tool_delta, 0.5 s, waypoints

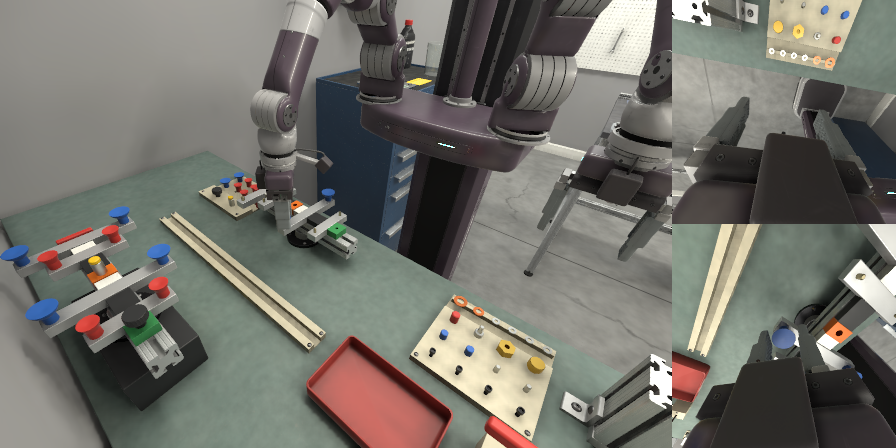R -102 393 532, 0 100 -1, -7 1 100, 39. L 380 282 354, 0 100 -1, -75 1 66, 94. Base. Camera 501, 2 61 79, 100 -3 0

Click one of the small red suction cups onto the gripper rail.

R512530470499500497500 L500500500 B500500500
